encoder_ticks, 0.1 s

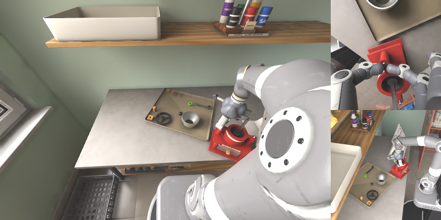R joints 26 -8 -2 124 -22 76 2, 373 -164 996, 0 0 -100, 64 -77 0, 5, tips 0 -16 157, 30 101 173, 0 12 160, -30 100 174. Torso joints 635. Base. Camera 19 153 1503, 68 -3 -73, -4 -100 0
2342,1953,2031,3462,1801,2910,2070,5,0,-16,157,30,101,173,0,12,160,-30,100,174,635,0,0,2048

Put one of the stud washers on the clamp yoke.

2342,1949,2031,3455,1796,2923,2066,0,0,-14,157,30,101,174,0,8,158,-30,101,174,635,0,0,2048
